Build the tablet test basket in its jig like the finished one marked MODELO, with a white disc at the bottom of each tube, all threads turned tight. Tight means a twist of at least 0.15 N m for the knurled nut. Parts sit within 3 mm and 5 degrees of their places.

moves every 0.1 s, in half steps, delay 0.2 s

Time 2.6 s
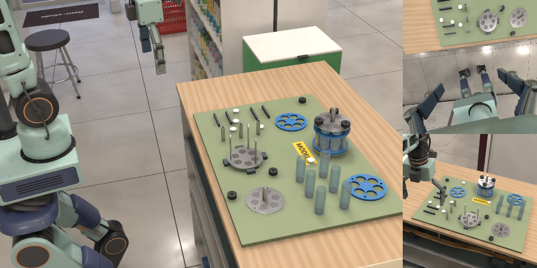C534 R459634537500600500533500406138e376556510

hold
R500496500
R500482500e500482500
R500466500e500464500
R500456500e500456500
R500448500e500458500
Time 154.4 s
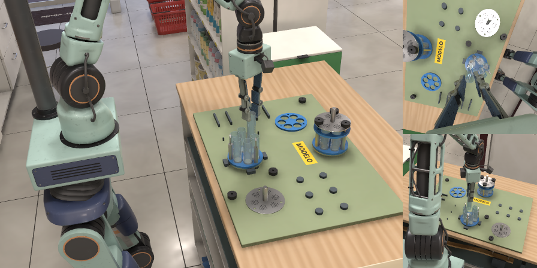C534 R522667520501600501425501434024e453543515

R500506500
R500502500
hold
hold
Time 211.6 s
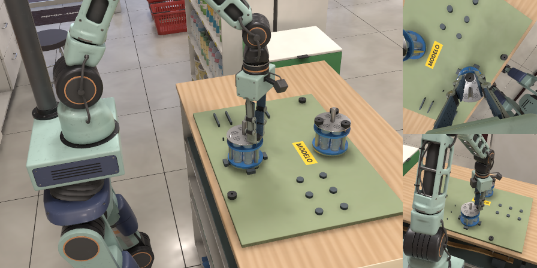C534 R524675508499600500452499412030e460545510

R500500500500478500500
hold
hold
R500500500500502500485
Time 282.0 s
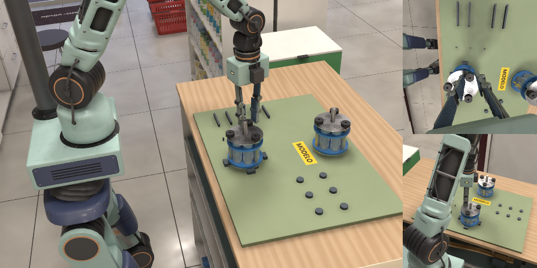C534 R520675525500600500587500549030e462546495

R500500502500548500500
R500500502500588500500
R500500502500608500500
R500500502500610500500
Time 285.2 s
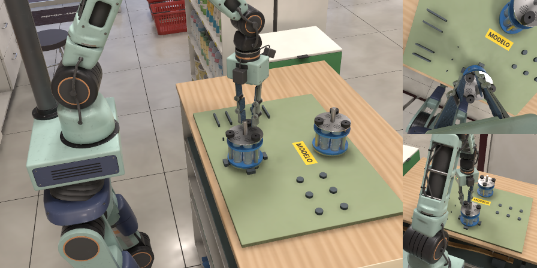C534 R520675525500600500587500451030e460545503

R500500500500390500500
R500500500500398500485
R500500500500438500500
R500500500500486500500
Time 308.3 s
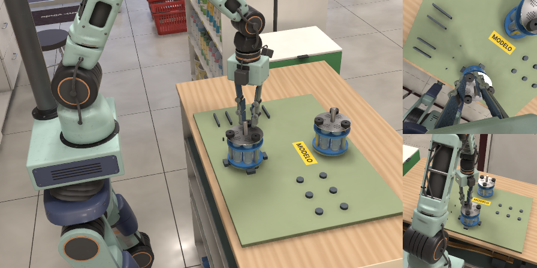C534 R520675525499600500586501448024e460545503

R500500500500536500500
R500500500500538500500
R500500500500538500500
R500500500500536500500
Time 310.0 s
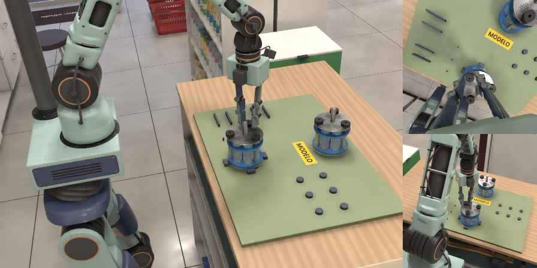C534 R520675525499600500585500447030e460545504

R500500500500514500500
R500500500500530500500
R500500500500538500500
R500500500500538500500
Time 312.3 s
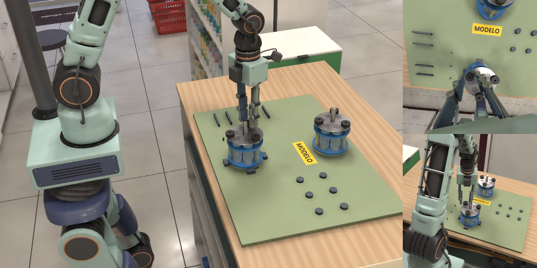C534 R520674525499600500554501416033e459544506

R530452439
R538450426500500500504
R540456426
R532470439
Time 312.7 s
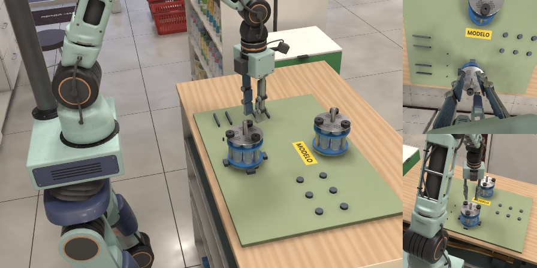C534 R524666519500600500554500416037e455543502

R524486454498500500500
R512498474
R505502491
hold
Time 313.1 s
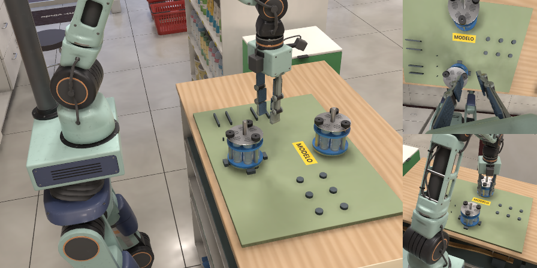C534 R531658505499600501554501416040e456543498

hold
R500500500
hold
hold
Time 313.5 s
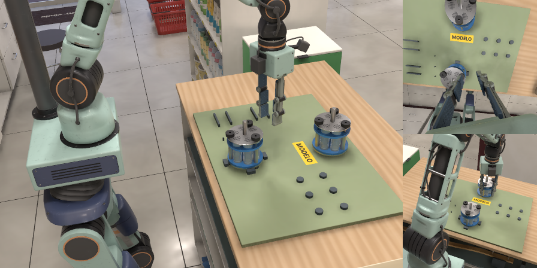C534 R532658503499600500555500416040e457543498

hold
hold
hold
hold
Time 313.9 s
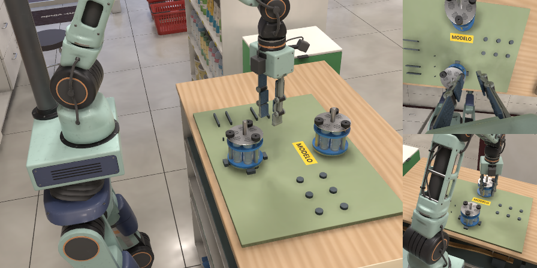C534 R532658503500600500555500416040e457543498

hold
hold
hold
hold
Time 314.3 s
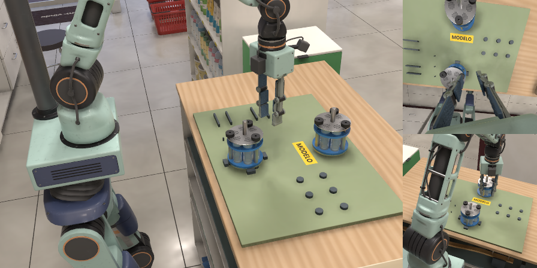C534 R532658503500600500555500416040e457543498

done
